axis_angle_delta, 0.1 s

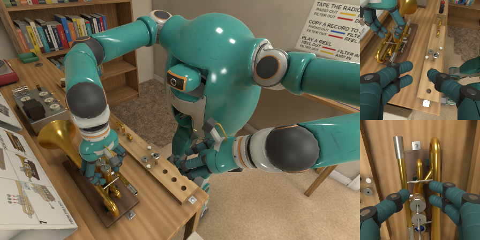R 489 56 946, 0 -1 -100, 100 -1 0, 29, tips 0 -24 146, 12 22 147, -12 21 146. L 355 212 1034, 13 -76 -64, -98 -18 1, 21, tips 0 19 146, 12 -19 147, -12 -18 146. Base. Camera 599 397 1397, -58 -51 -63, -69 72 6

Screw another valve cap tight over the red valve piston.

right position: -1.7 -2.0 -0.1; rotation: 0.57 -0.79 -0.22 0.2; gripper: 2.7; thumb: 0.0 0.1 -0.1; index: 0.0 -0.1 0.0; middle: 0.0 0.0 0.0
left position: 0.0 -0.1 0.0; gripper: 2.1; thumb: 0.0 0.0 0.0; index: 0.0 0.0 0.0; middle: 0.0 0.0 0.0
base: 0.0 0.0 0.0
